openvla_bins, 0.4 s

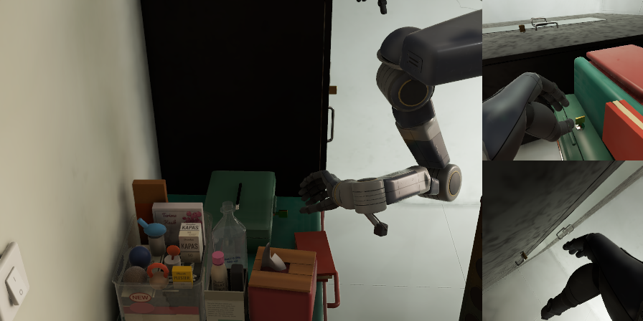R 346 -417 1718, 4 85 52, -35 -48 81, 96, tips 15 -12 123, 21 106 124, 4 106 125, -13 107 122, -28 104 102. L 159 107 1559, -74 39 55, -32 51 -80, 21, tips 15 -29 125, 21 -65 125, 4 -65 125, -12 -65 122, -28 -67 109. Camera 984, -4 -85 -52

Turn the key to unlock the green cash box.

128 128 128 128 128 128 255 128 128 128 128 128 128 128 128 128 128 128 128 128 128 128 109 139 142 136 114 151 55 128 128 128 128 128 128 128 128 128 128 128 128 128 128 128
